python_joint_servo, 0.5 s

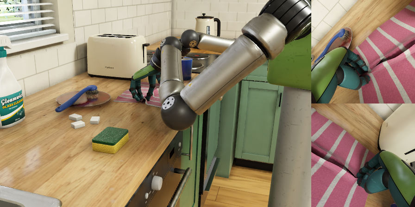R joints 53 29 -62 101 31 -77 49, 582 -66 16, 1 1 -100, 98 21 1, 0, tips 14 37 124, 22 49 125, 5 49 125, -12 47 122, -27 49 110. L joints 37 29 -46 113 15 -97 59, 535 136 16, 0 1 -100, -98 -20 0, 10, tips 15 -34 125, 21 -60 126, 4 -59 125, -13 -59 122, -27 -60 110. Camera -150 1097 391, 52 -79 -32, -83 -55 1
right.servo_j([0.918, 0.500, -1.074, 1.761, 0.549, -1.345, 0.847])
right.gripper.move(0.000)
right.move_thumb(0.014, 0.037, 0.124)
right.move_index(0.022, 0.049, 0.125)
right.move_middle(0.005, 0.049, 0.125)
right.move_ring(-0.012, 0.047, 0.122)
right.move_little(-0.027, 0.049, 0.110)
left.servo_j([0.650, 0.499, -0.807, 1.971, 0.265, -1.696, 1.028])
left.gripper.move(0.010)
left.move_thumb(0.015, -0.034, 0.125)
left.move_index(0.021, -0.060, 0.126)
left.move_middle(0.004, -0.059, 0.125)
left.move_ring(-0.013, -0.059, 0.122)
left.move_little(-0.027, -0.060, 0.110)

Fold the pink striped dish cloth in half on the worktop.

right.servo_j([0.914, 0.499, -1.077, 1.756, 0.547, -1.341, 0.847])
right.move_thumb(0.017, 0.057, 0.116)
right.move_index(0.020, 0.036, 0.119)
right.move_middle(0.005, 0.044, 0.122)
left.servo_j([0.641, 0.498, -0.812, 1.973, 0.264, -1.699, 1.030])
left.gripper.move(0.000)
left.move_thumb(0.015, -0.042, 0.124)
left.move_index(0.021, -0.058, 0.125)
left.move_middle(0.004, -0.050, 0.125)
left.move_ring(-0.013, -0.048, 0.122)
left.move_little(-0.027, -0.050, 0.110)
